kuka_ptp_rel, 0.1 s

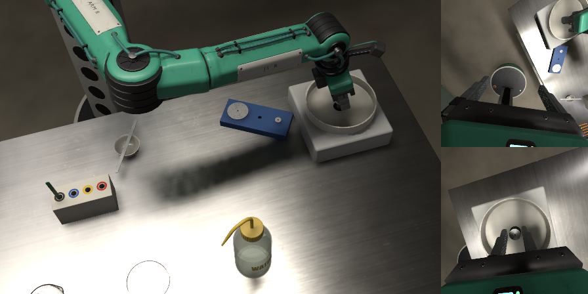R joints 90 37 -96 83 87 -69 -167, 721 -191 96, 22 15 -96, 56 -83 0, 32. L joints 106 17 -80 98 -72 102 -96, 501 -9 316, 0 0 -100, 0 -100 0, 110. Torso joints 625. Camera 863 -990 1097, -28 48 -83, 91 42 -6

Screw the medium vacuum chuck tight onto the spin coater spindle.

R: PTP_REL {A1 0.02, A2 -0.03, A3 -0.04, A4 0.11, A5 -0.33, A6 0.00, A7 1.40}
